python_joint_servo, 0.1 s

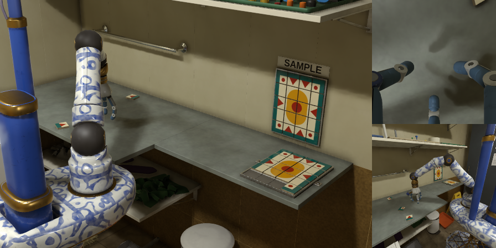R joints -53 36 0 85 -2 60 65, 385 412 58, 3 -2 -100, 98 -19 4, 68, tips 0 -42 147, 36 21 146, -36 21 147. Torso joints 513. Base. Camera -663 -1242 838, 62 68 -39, 74 -68 1
arm.servo_j([-0.926, 0.621, -0.006, 1.479, -0.043, 1.039, 1.129])
arm.gripper.move(0.068)
arm.move_thumb(0.000, -0.042, 0.147)
arm.move_index(0.036, 0.021, 0.146)
arm.move_middle(-0.036, 0.021, 0.147)
torso.move(0.513)
base.move(0.000, 0.000, 0.000)

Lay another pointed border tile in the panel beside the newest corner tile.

arm.servo_j([-1.035, 0.666, 0.006, 1.400, -0.037, 1.076, 1.260])
arm.gripper.move(0.069)
arm.move_thumb(0.000, -0.043, 0.147)
arm.move_index(0.037, 0.021, 0.147)
arm.move_middle(-0.037, 0.021, 0.147)
